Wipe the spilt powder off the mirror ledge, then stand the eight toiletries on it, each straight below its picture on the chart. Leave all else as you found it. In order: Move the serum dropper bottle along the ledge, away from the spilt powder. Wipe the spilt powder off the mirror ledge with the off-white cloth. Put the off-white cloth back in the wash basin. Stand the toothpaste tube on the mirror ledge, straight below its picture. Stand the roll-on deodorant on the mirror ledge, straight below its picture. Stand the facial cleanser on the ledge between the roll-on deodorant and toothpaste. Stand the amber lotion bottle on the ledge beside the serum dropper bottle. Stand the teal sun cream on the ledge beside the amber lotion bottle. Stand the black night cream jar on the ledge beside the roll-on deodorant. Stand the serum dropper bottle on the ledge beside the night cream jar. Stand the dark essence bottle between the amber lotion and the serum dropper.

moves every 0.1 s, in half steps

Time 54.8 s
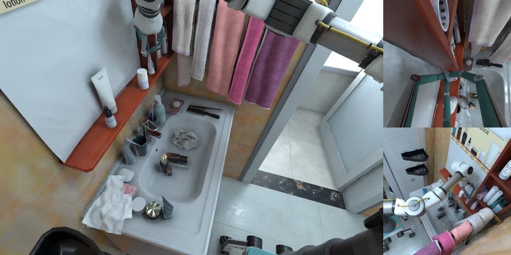C548 R465590425482585550573545449003t500494698i510507699m495502698e567541391

R502514497
Rt500506498i490492496m508498497
Rt500502499i496498499m503499499
R502498497t500499500i500501500m499500500
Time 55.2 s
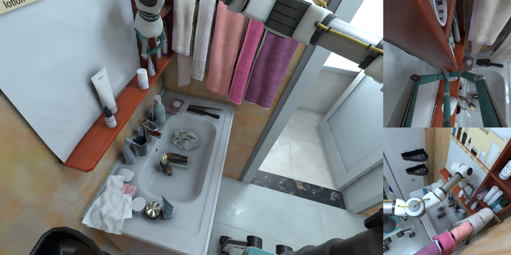C548 R465593425482585550573545449004t500493698i512507700m495502698e567542391

Rt500499500i501501500m499501500
R502496497t500498500m498502500
R502494497t500498500i501501500m498502500
R502492497t500493500i504503499m494504500
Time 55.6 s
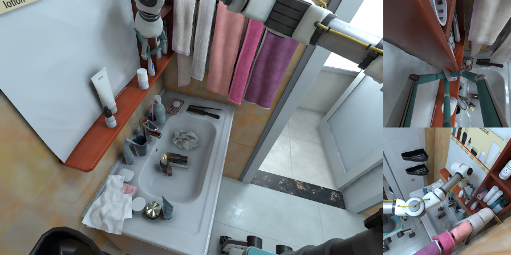C548 R465593425483585550573545449010t500491698i514508700m492504698e567542391

R504492498t500493501i505503500m493504501
R504492498t500494501m495503501
Ri501500500m497502501
R504492495i498499500
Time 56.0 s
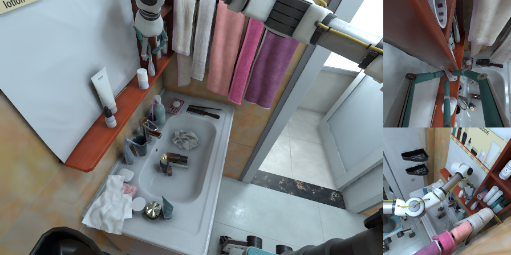C548 R465592425482585550573545449023t500483699i518510700m486508699e567542391

Rt500499500i497498500
R504494495
hold
R504496498
hold
R502496497
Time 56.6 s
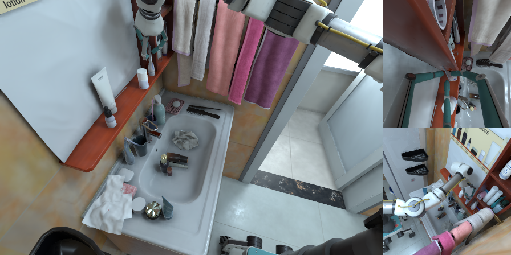C548 R465592425482585550573545449021t500483699i515509700m485508699e567541391

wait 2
R507474483
R512452469
R515436459
R516438457t500497500i503501500m497502500
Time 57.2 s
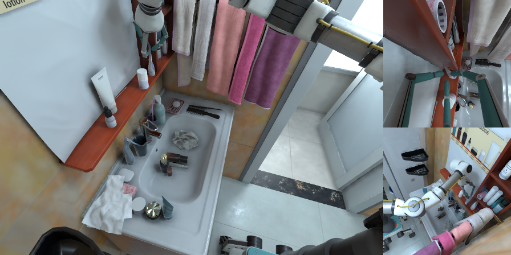C548 R466588423482585550573545449021t500483699i515509700m485508699e568539391

R512454459500494500500t500492500i508504500m492505500
R507476463498486499500t500487500i512507500m488507500
R504498461498474499500
R502512457497462500500
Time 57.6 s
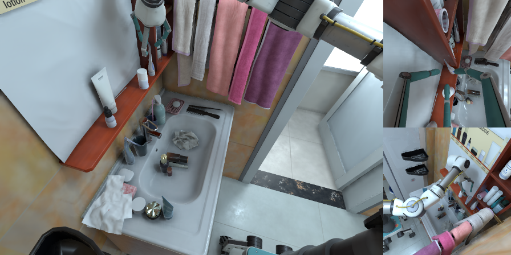C548 R467582416480585549576545453047t500470699i526515700m474515699e569538392

R500520453497454500500t500498500
R499524450497452500500
R498524449499452502500
R498524449500456503500
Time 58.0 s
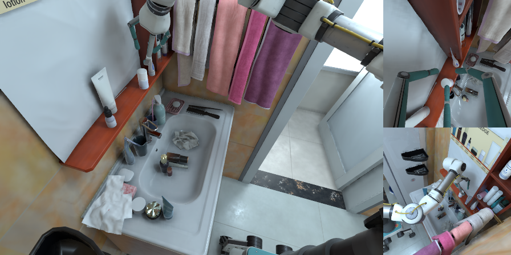C548 R466586409468585541585545472050t500468699i527516700m473516699e575541397

R498522452502464501500
R498518459502472501500
R500512470
hold
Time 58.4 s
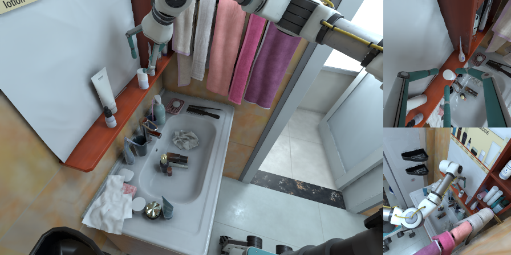C548 R465589403461585536588546487050t500468699i527516700m473516699e578544399

hold
hold
hold
R497518500
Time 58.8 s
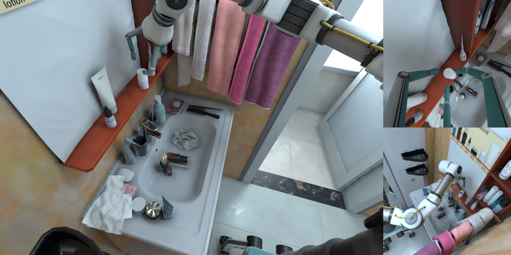C548 R465590401460585535588546489050t500468699i527516700m473516699e578544399

R492540504
R488560506
R487564508
R490558507
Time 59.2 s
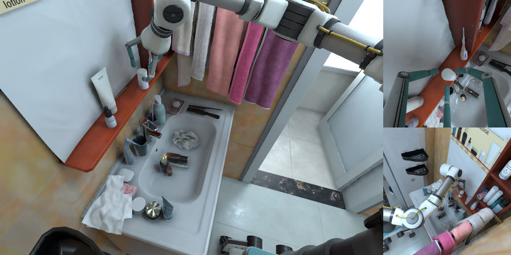C548 R463598403461585535588546488050t500468699i527516700m473516699e577548399

R491548506
R496532502
hold
hold
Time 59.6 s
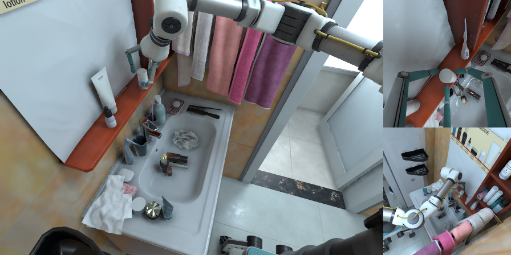C548 R461604404461585535588546489050t500468699i527516700m473516699e577550399

Rt500503500i497498500m502499500
R502498497500498500500t500505500i495497500m504498500
Rt500505500m504498500
Rt500505500i495497500m504498500
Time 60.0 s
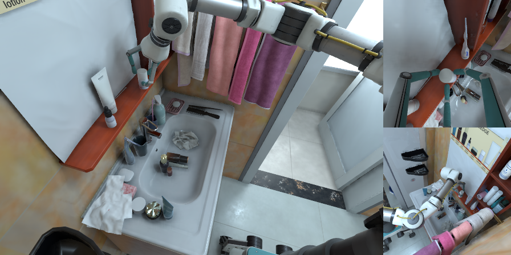C548 R461604404460585535588546489041t500473699i523513700m476514699e577550399

Rt500505500i495497500m504498500
R502496497t500505500i495497500m504498500
Rt500499500i500500499m504498501
Rt500502500i497498499m501499500
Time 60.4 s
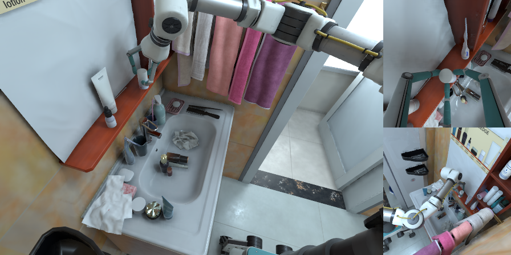C548 R461604404460585535588546489036t500475700i521512700m479512700e577550399

Rt500509497i488493496m508495497
Rt500515496i482490495m514492495
Rt500513496
Ri484489495
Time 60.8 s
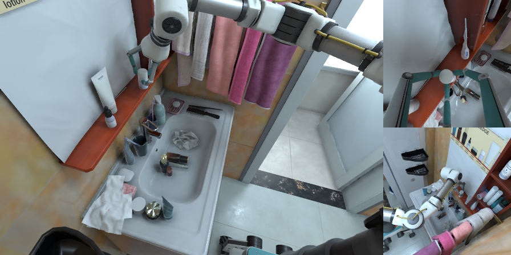C548 R462604404460585535588546489032t500478699i520512700m481511699e577550399

Rm514493495
Rt500510497i484489494
hold
hold
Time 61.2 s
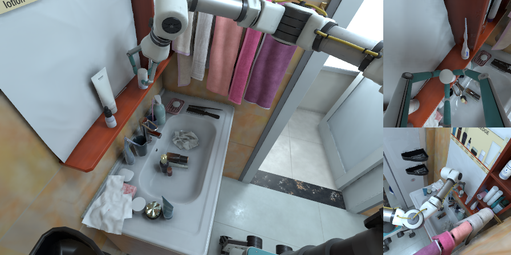C548 R462604404460585535588546489032t500478699i520511700m481511699e577550399

R501478496
R501464496498500499500
R498460486496498495500
R497470478493496490500
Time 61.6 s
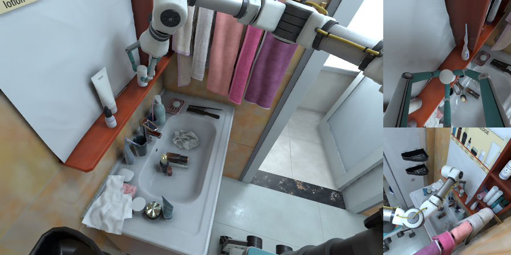C548 R461600403461586534589544489032t500478699i520511700m481511699e576549399

R495474469489496487500t500511497i482489494m514493495
R495474469489496487500t500513497i480488493m517492495
R496478475t500514496i478487492m519490493
R499484484496498495500t500515496i477486491m520490493
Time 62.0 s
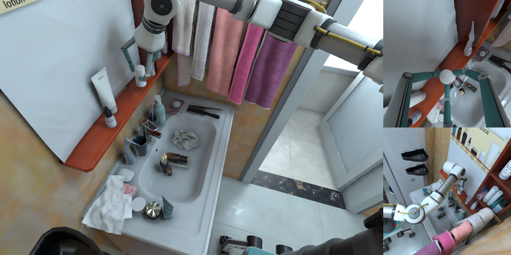C548 R461597399466590528592538489031t500479699i520511700m482511699e572547395

hold
Ri477487491
hold
hold
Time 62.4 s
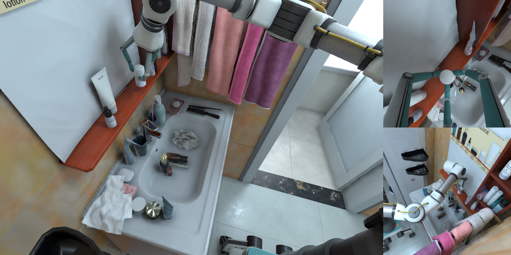C548 R460597398467590528592537489031t500479699i520512700m482511699e571546395

R488500503498500499500
R473506510500500497500
R468516509
R474522505500500497500
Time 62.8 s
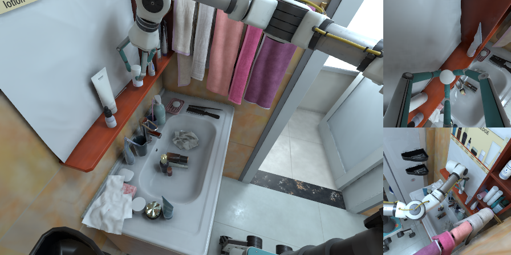C548 R457598400468591527592536489031t500479699i520512700m482511699e568546392

R486528502
R496526499
R501526498
R502522497
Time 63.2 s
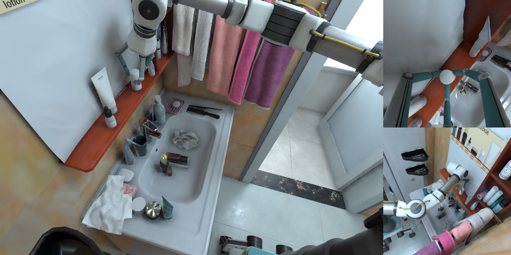C548 R455603400468591527593536488031t500479699i520512700m482511699e567548391

Rt500514496m521491492
Rt500510497i483490494m516493495
Rt500504499i494497498m505498498
Rt500499500i500501500m499500500
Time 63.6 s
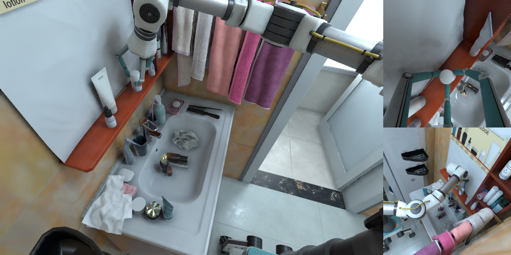C548 R455604400468591527593536489032t500478699i521512700m481511699e567549391

R501500498t500499500i500501500m498501500
Rt500499500i501501500m498501500
Rt500498500i502501500m498501500
Rt500495500i505503500m495503500
